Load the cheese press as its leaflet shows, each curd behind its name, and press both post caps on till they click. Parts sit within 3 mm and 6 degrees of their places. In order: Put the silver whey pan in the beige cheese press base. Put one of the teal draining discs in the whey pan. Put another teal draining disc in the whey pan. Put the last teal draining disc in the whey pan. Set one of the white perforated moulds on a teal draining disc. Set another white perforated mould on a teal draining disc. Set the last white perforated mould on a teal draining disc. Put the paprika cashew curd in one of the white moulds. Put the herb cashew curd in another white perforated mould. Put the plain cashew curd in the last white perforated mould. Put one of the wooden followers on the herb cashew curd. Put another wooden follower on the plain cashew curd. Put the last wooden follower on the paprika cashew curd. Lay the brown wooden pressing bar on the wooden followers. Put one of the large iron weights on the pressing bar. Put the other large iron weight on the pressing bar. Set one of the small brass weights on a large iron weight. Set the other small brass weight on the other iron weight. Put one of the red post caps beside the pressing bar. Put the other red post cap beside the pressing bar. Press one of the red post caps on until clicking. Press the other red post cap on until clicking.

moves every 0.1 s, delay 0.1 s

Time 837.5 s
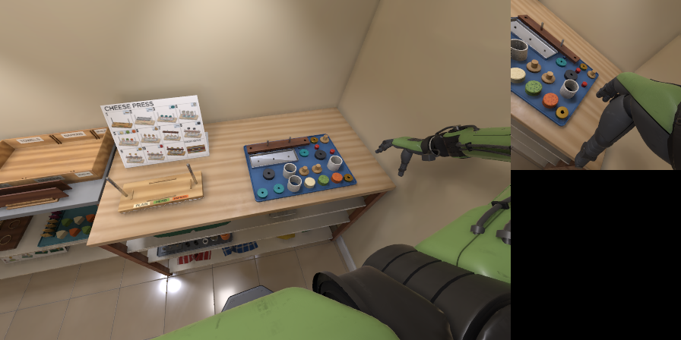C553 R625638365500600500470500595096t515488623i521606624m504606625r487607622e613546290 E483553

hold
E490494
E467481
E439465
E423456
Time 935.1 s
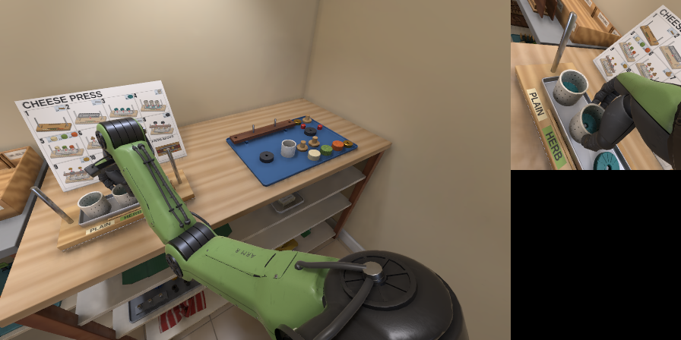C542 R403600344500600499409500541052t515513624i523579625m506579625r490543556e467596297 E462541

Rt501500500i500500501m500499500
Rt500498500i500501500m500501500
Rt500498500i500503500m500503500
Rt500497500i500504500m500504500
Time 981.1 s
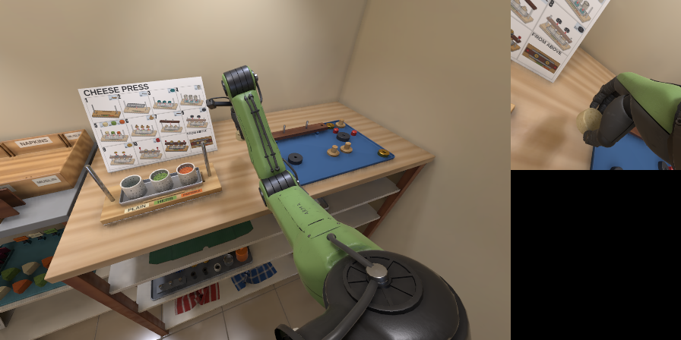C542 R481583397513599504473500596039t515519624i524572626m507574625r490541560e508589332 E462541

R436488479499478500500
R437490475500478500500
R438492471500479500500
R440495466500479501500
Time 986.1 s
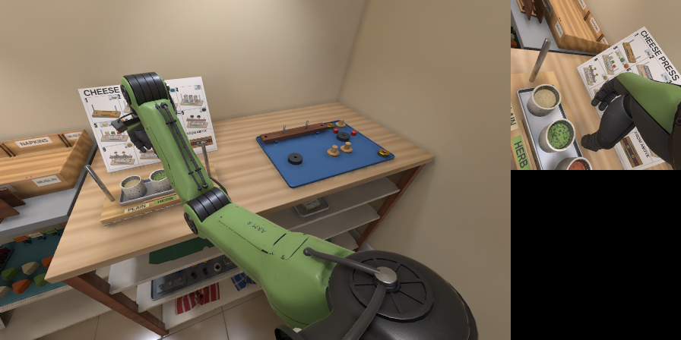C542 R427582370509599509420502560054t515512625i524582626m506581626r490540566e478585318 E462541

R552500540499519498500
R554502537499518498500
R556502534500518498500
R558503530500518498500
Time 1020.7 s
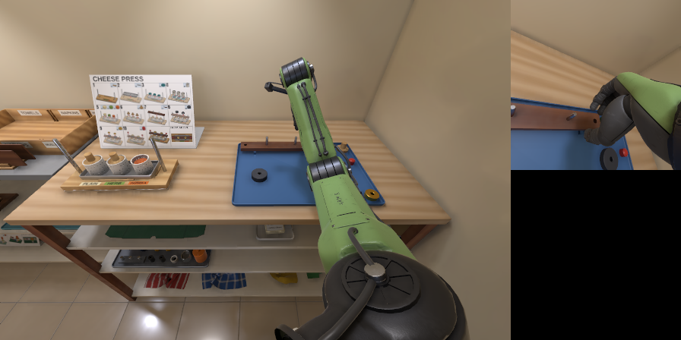C542 R547584413509599496553498584034t515523624i523571625m506571625r490540566e548580337 E462541

R566510512501520502500
R566511511502518502500
R565513511503517502500
R563517510505515502500
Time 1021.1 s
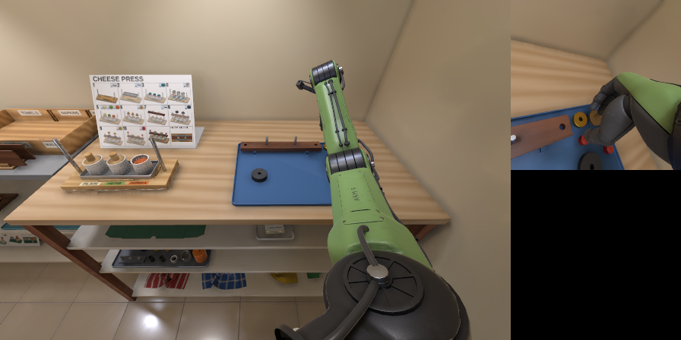C542 R574589418504600495574500567034t515523624i523571625m506571625r490540566e557573336 E462541

R555525508505513502500
R544531506504511502500
R525531504502508502500
R509525502501505501500
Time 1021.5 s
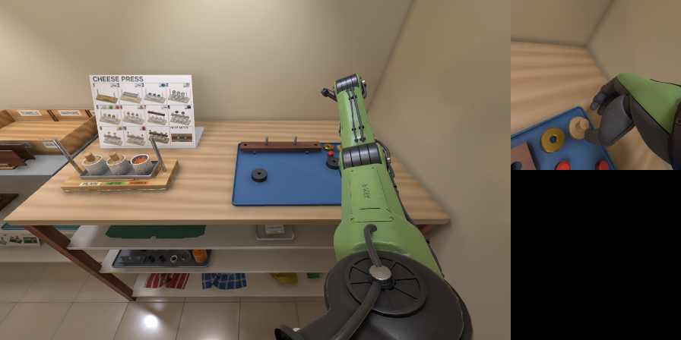C542 R593601420500600500585500553034t515523624i523571625m506571625r490540566e561570335 E462541

R500514501
hold
R499500500
hold
R499501500
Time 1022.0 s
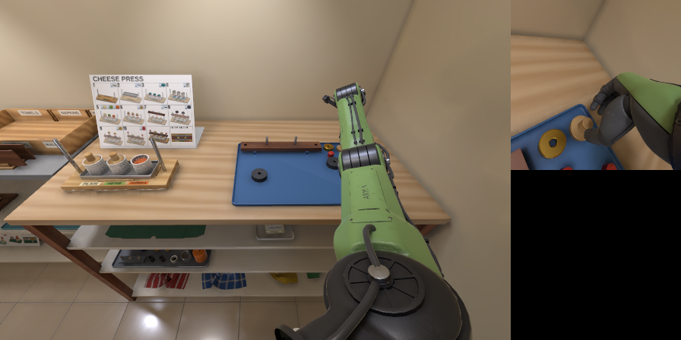C542 R593605421500600500586500552034t515523624i523571625m506571625r490540566e561571335 E462541

R499506500500501499500
R499512500
R499515500500502500500
R500514500
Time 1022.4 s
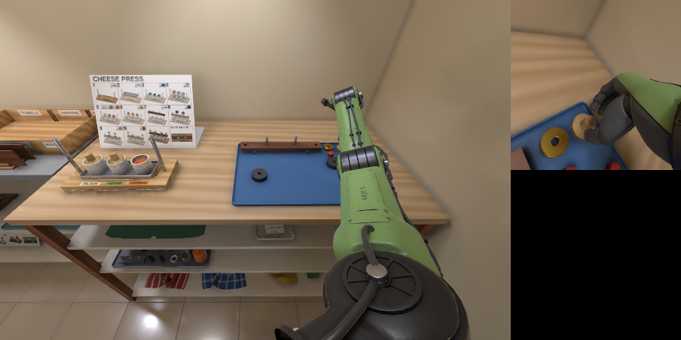C542 R593609421500600500586500550034t515523624i523571625m506571625r490540566e561573335 E462541

R500509500
hold
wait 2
Rt500505500i500495500m501495500
hold
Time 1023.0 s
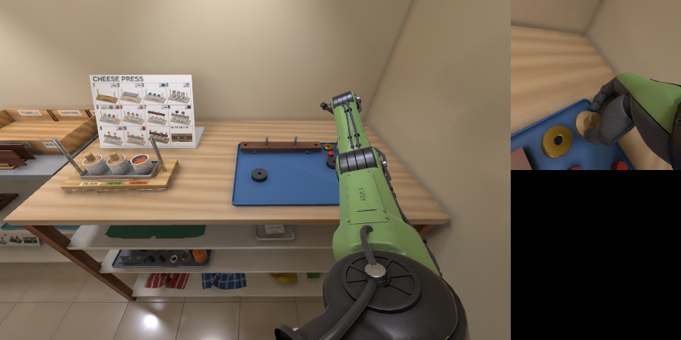C542 R593611421500600500587500550033t515523624i523571625m506571625r490540566e560573335 E462541

Ri500495500m500495500
Rt500504500i500495500m500495500
Rt500504500i500495500m500495500
Rt500504500i500494500m500495500
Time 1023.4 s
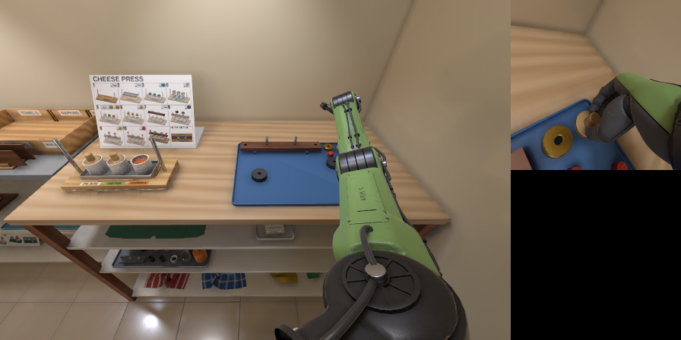C542 R593611421500600500587500550020t515529624i523564626m506564625r490540566e560573335 E462541

Rt500501500i500494500m500498500
Ri500499500
Rt501507498i500498498m500497498r500500499
Rt501512497i499496498m500495498r500500497
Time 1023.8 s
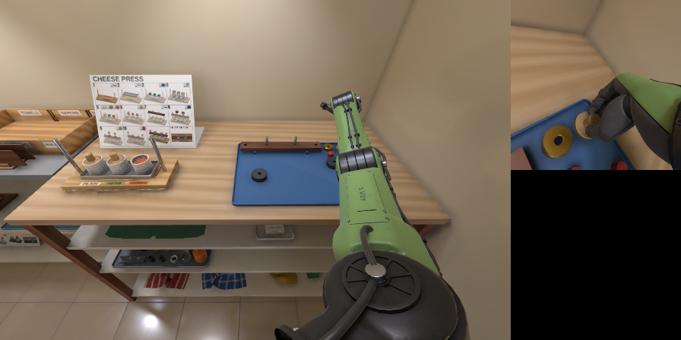C542 R593611421500600500587500550017t515529625i524561626m506562626r490540566e560573335 E462541

R500495500t501513496i499494498m499494498
R500485500500499500500r500500497
R493472500500496499500i499493498r500500497
R482462499500493499500t501512497m500494497r500500497
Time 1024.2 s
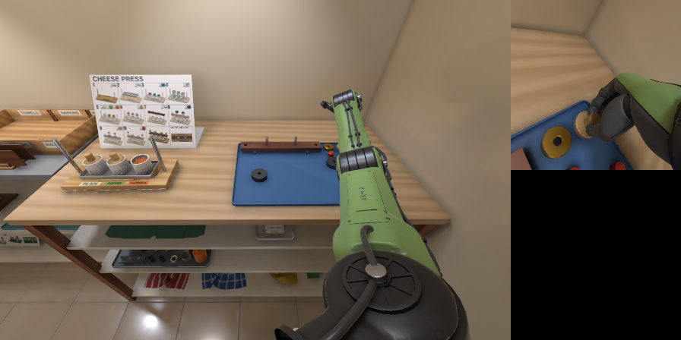C542 R593607421500600500586500551015t515532624i524561625m506561625r490540563e561572335 E462541

R466460499499491500500r500500497
R451465498498488501500r500501497
R441474498497486501500t501513496m500494498r500501497
R438480498498485501500
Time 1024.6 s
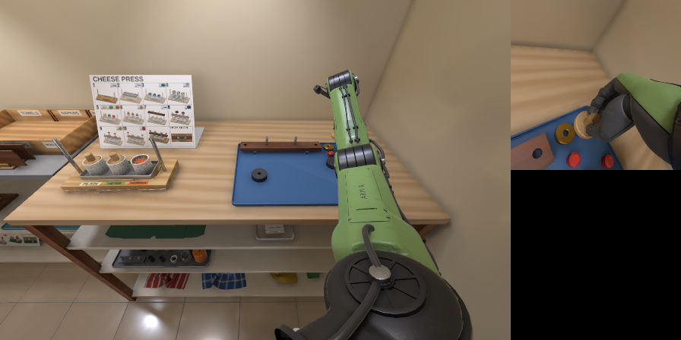C542 R577592420501600498578501563014t515531624i524561625m506561625r490541558e556572337 E462541

R437484497498484501500
R437487496498483501500i498493498r500501499
R436488496498482501500
R436489495499482501500
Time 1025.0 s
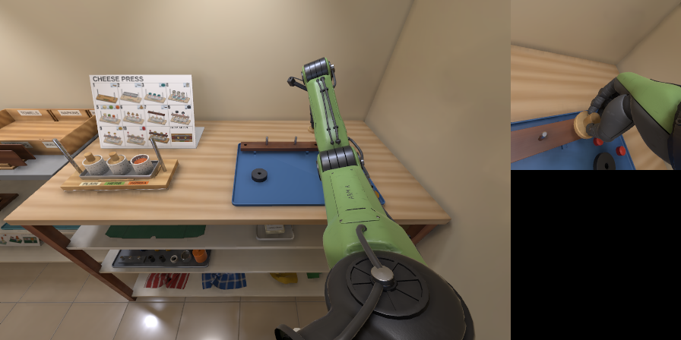C542 R551586419501600496561503579014t515532624i524561625m506561625r490542557e545575339 E462541

R435489494499481501500r500501499
R435490494499481501500
R435490493500480501500
R435490493500480501500
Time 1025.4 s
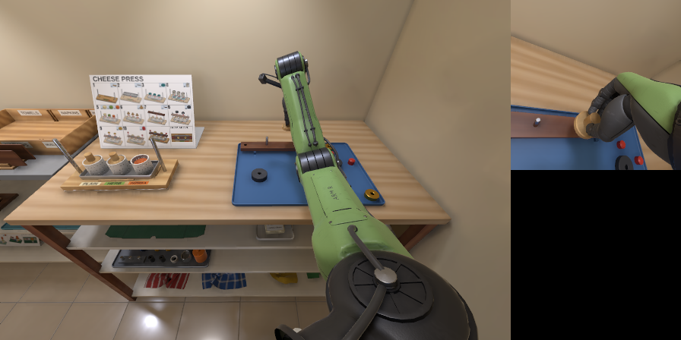C542 R524581416500600495536505593014t515532624i523561626m506561625r490543556e532577340 E462541

R436491492500480501500
R435491491500480501500
R435491489500480501500
R435491489500480501500
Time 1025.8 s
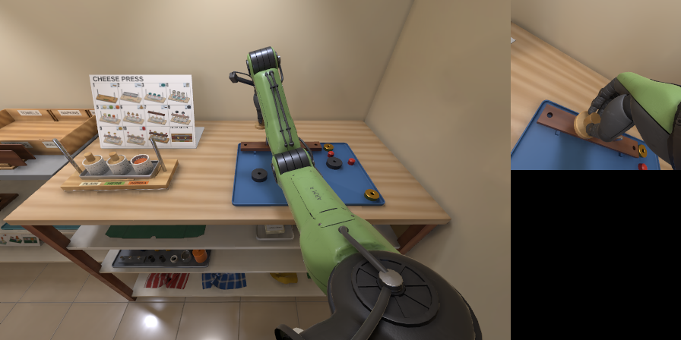C542 R497578412501600495507504600014t515532624i523561626m506561625r490543556e516576339 E462541

R436491488501481501500
R435491487501481501500
R435492486501482501500
R435492485501482501500
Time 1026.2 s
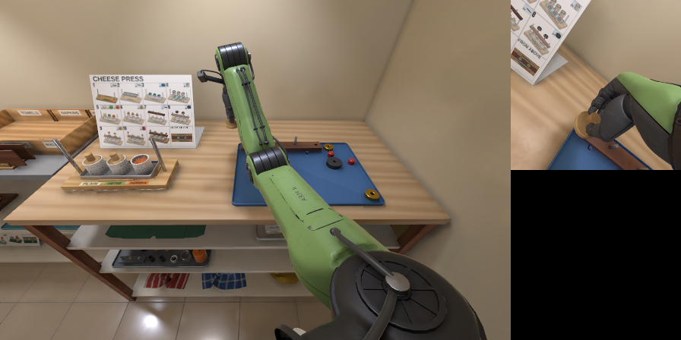C542 R471575407501600497479504598014t515532624i523561626m506561625r490543556e501572336 E462541

R436493484502483501500
R436493483502484502500
R436493482503485502500
R437494480503485502500
